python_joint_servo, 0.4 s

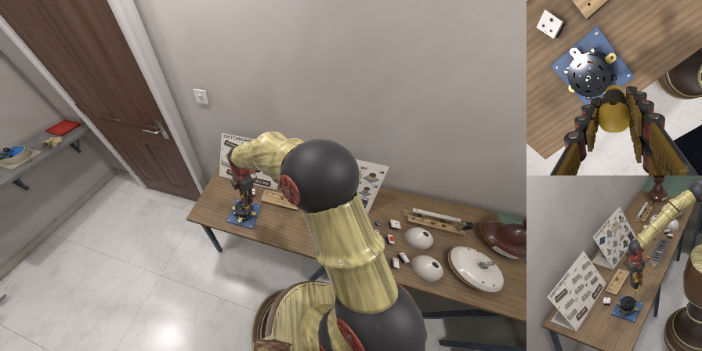R joints -34 12 30 89 0 49 -98, 503 316 237, -1 -1 -100, -74 -67 1, 31. Torso joints 271. Base. Camera 54 201 958, 64 4 -77, 7 -100 0
arm.servo_j([-0.588, 0.216, 0.516, 1.558, 0.003, 0.861, -1.719])
arm.gripper.move(0.031)
torso.move(0.271)
base.move(0.000, 0.000, 0.000)

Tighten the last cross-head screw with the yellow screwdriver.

arm.servo_j([-0.588, 0.232, 0.492, 1.582, 0.005, 0.836, -1.918])
arm.gripper.move(0.022)
